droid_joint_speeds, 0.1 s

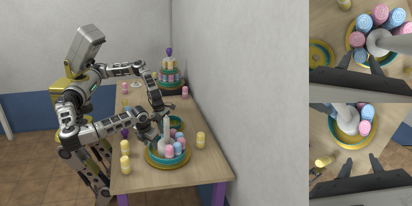R joints 92 63 -87 99 -83 81 -21, 476 -283 973, 14 21 -97, 84 -55 0, 51. L joints 99 1 -107 70 -86 66 42, 522 -69 920, 23 -12 -97, -46 -89 0, 51. Torso joints 388. Base. Camera 651 -1176 1707, -14 86 -48, 99 14 -5

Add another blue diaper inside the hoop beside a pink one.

[-0.02, -0.12, 0.03, 0.56, -0.09, -0.05, 0.54, 0.38, 0.21, 0.29, 0.11, 0.38, 0.06, 0.09, -0.01, 0.54, -0.001, 0.000, 0.000, 0.00]
